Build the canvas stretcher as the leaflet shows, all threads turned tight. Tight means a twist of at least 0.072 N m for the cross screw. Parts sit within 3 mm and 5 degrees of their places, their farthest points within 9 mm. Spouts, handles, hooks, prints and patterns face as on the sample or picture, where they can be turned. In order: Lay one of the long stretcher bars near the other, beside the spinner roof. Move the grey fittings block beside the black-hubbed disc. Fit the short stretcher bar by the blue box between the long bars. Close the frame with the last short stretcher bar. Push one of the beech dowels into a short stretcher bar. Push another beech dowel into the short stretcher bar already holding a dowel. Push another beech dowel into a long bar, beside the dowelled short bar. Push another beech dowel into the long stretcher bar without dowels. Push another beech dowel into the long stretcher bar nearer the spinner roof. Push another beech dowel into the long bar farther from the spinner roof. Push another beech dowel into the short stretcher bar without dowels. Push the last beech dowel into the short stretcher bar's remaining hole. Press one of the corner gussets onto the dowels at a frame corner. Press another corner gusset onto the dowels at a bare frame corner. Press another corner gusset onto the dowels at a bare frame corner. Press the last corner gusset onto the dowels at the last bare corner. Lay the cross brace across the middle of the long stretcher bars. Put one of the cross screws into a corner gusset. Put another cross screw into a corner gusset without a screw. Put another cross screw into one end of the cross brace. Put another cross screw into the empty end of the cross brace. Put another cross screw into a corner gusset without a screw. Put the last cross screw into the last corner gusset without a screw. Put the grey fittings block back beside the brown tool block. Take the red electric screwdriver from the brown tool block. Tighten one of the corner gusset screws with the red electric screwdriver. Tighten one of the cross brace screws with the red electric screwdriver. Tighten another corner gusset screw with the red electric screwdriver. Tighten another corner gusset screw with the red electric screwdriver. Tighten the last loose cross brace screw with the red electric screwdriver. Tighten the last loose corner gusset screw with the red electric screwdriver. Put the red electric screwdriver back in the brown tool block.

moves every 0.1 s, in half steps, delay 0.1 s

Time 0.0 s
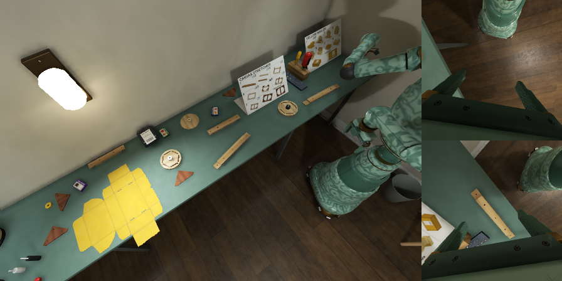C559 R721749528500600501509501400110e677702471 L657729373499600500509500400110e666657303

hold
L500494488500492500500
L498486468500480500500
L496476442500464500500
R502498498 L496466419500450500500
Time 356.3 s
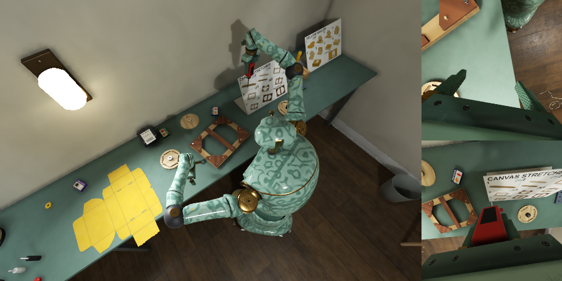C559 R538711495502600500577499564042e593687460 L444781351500600501508501400108e441710280

B509532505
B507524504
B505517503
B502510502
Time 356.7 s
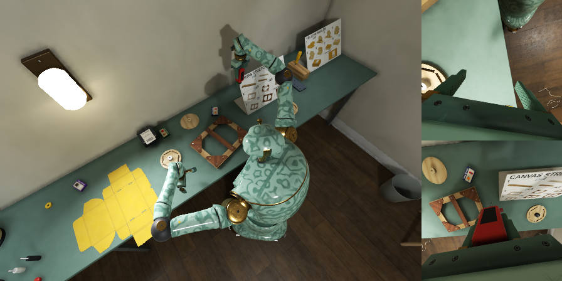C559 R523711486502600500576498565042e579687452 L432781340500600501509501400108e430710269

hold
hold
hold
hold
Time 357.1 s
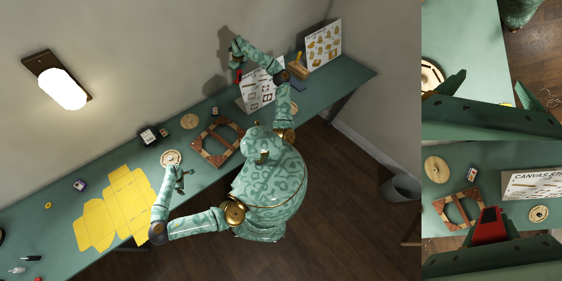C559 R521711485502600500575499566042e577687450 L430780338500600501510501400108e428710267

hold
hold
hold
R489518496500496500500 L509502519505494495460
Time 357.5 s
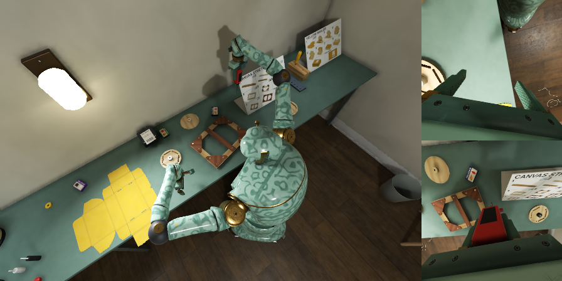C559 R521711485502600500575499566042e577687450 L430781338500600501510501400108e428710267

R476542492500492500500 L519508539510488490460
R459568489500490500500 L530514564515480483460
R451584487500486500500 L539516580518476478460
R444594484500484502500 L545516591522472474460
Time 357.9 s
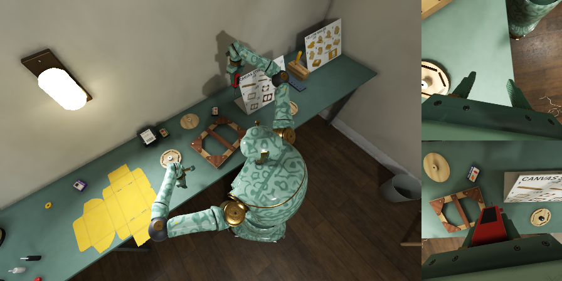C559 R516720484502600500572498569042e576692453 L433782346506600507518506402068e427713271

R444596482500484502500 L545516593521472472462
R444598482500484502500 L546516595521472472500
R444596484500484502500 L546516595521472470500
R448588485498486500500 L546516597519474470500
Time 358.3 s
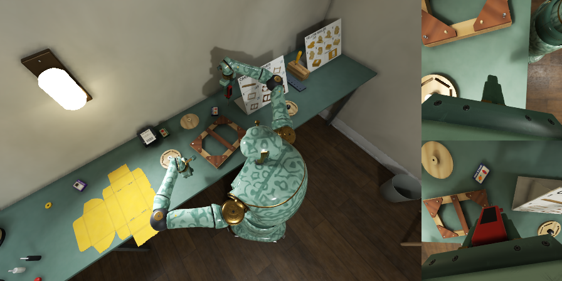C559 R505741480502600501564498577042e571703458 L443786365522595523538514409000e424721281

R457574487500488500500 L544516598517476470500e498544557
R470552489500490502500 L546518599515478471500
R482528493500494502500 L546518595515478471500
R493510495 L542520584515478469500
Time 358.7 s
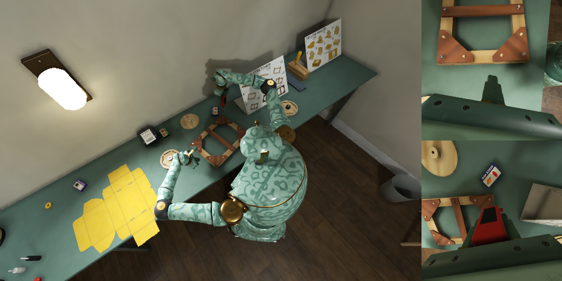C559 R495757478502600500557499582042e564711459 L452790385536585538556513418000e424731293

L533520567514478465500
L520522545511480470500
R500496500 L513524524508484476500
L506524509505492485500
